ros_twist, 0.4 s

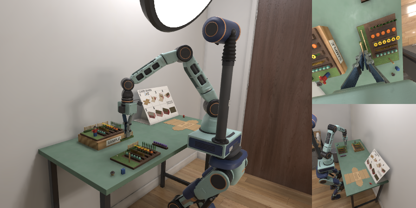R 367 380 113, 0 0 -100, -100 2 0, 3. Base. Camera -480 1224 554, 59 -77 -22, -79 -62 3

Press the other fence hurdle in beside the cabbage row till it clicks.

twist: {linear: {x: -0.033, y: 0.136, z: -0.083}, angular: {x: 0.00, y: 0.00, z: 0.11}}
gripper: {position: 0.000}
cmd_vel: {linear: {x: 0.000, y: 0.000}, angular: {z: 0.000}}
